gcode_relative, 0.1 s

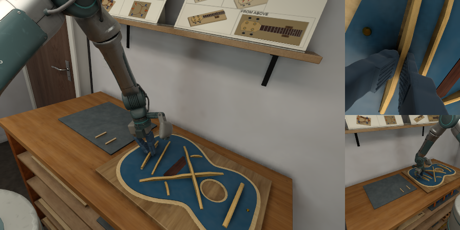R 584 -69 40, 14 -33 -93, 20 -91 35, 7. Base. Camera 88 -383 548, 79 39 -47, 51 -85 14

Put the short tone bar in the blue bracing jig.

G91 G1 X-0.5 Y0.1 Z-0.5 A0.0 B0.0 C0.0 S7.7
